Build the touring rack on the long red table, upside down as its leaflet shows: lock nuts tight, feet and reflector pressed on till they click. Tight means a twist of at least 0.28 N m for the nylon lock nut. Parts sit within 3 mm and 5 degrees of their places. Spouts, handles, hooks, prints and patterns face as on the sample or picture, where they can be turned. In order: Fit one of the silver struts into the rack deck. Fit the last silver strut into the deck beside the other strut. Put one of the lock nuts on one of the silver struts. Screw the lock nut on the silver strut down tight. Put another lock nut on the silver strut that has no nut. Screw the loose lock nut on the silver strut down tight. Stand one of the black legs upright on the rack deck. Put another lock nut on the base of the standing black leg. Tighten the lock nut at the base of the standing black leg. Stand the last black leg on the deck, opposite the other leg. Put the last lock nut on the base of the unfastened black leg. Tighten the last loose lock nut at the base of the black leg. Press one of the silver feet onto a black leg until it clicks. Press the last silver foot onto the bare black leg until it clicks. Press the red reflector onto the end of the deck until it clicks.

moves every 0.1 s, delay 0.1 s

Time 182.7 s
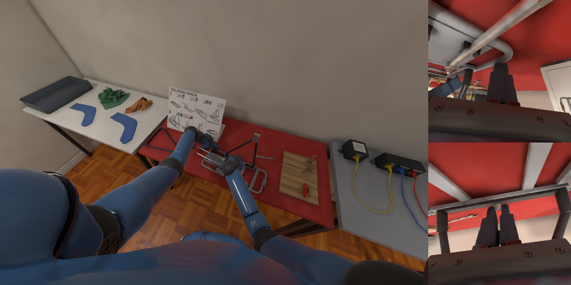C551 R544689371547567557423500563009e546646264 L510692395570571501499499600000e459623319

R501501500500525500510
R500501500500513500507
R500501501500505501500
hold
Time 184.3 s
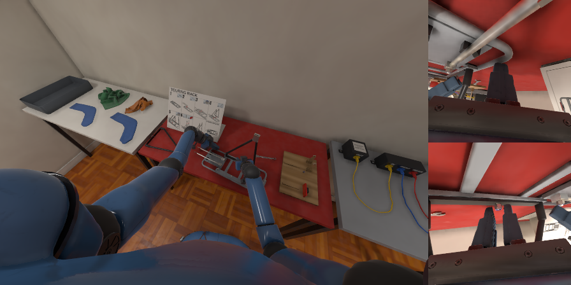C551 R542690372491567574401500488016e556650249 L510692394570571501499499600000e459623319

hold
hold
hold
R500501501499506500500
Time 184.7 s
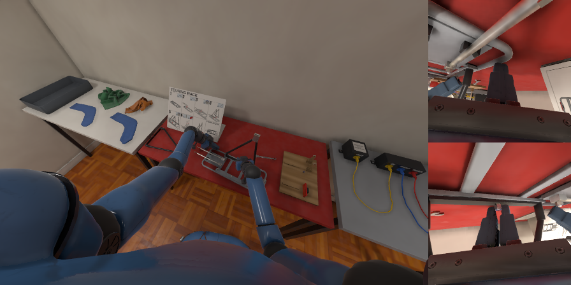C551 R542690372491567574401500488009e556650249 L510692394570571501499499600000e459623319

R501501501499518500500
R502502501499528500500
R502502501499533500500
R502502500500535500500
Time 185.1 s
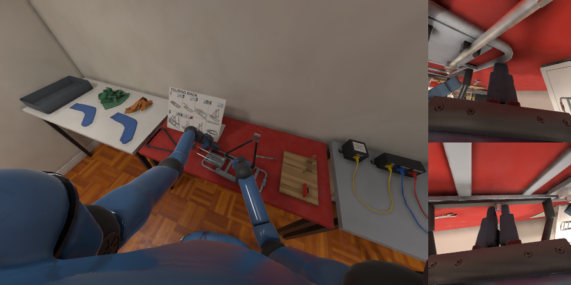C551 R543690372514567573402500518009e554649251 L510692395570571501499499600000e459623319

R503502500500539501500
R503501499500541501500
R502501499500534500500
R501501499500525500500
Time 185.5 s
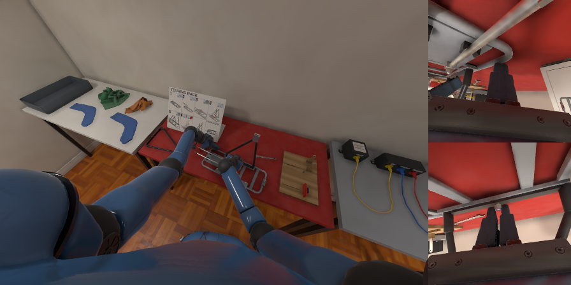C551 R544690371551567554427500569009e546646264 L510692394570571501499499600000e459623319

R500500500500513501500
R500500500500505501500
hold
hold
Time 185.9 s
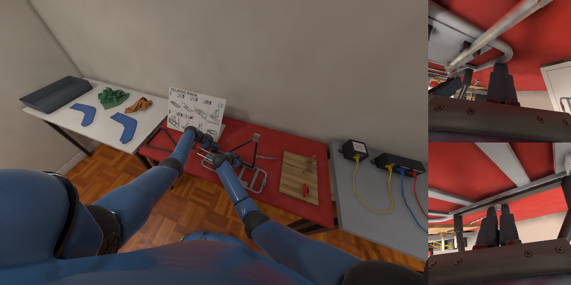C552 R544690371559567545440500580009e541642272 L510692394570571501499499600000e459623319

R500500501500500500510
R500500501500500500507
hold
hold
R500501501499498500500
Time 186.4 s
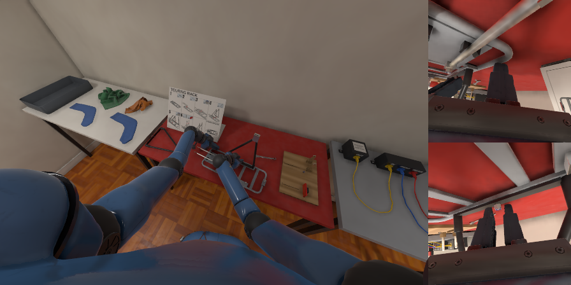C551 R545689371559567545440499580016e542642272 L510692394570571501499499600000e459623319

R499501501499487500500
R499502502500475500500
R499502502500465500500
R498501503500460500500
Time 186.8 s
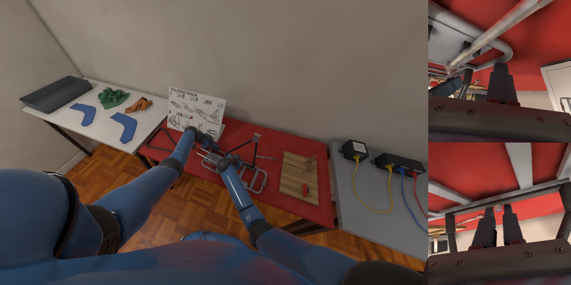C552 R544690371546567558421500562016e545645265 L510692394570571501499499600000e459623319

R497500502500462500500
R497500502500465500500
R497501502500468500500
R498501501501473500500
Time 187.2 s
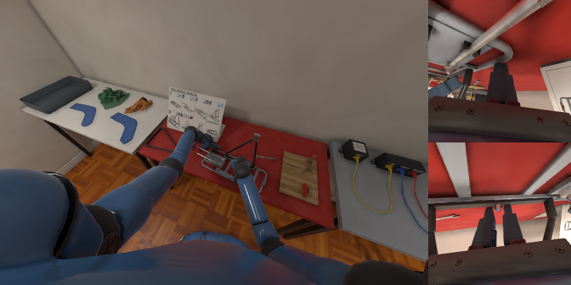C551 R543690372504567574400500505016e555649250 L510692394570571501499499600000e459623319

R498500500501481500484
hold
R499501501
hold
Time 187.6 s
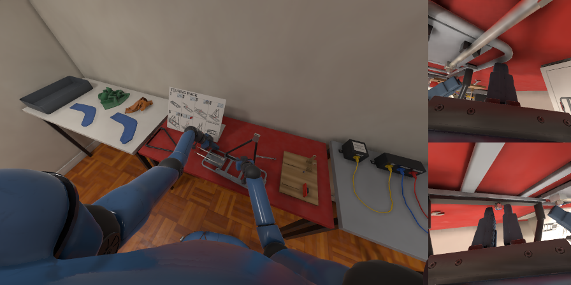C551 R542690371491567574401499489016e556650249 L510692394570571501499499600000e459623319

hold
hold
R500501501499505500500
R501502501499517500500
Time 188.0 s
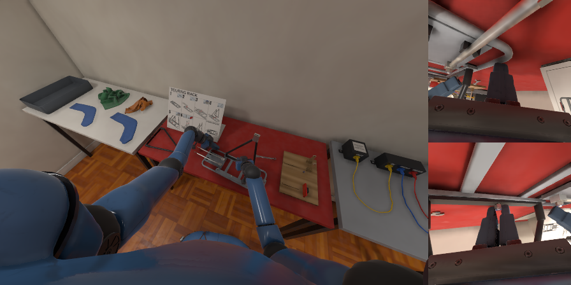C551 R542690372492567574401500489009e556650249 L510692394570571501499499600000e459623319

R502502501499528500500
R502502501499533500500
R502502500500536500500
R503502500500539501500
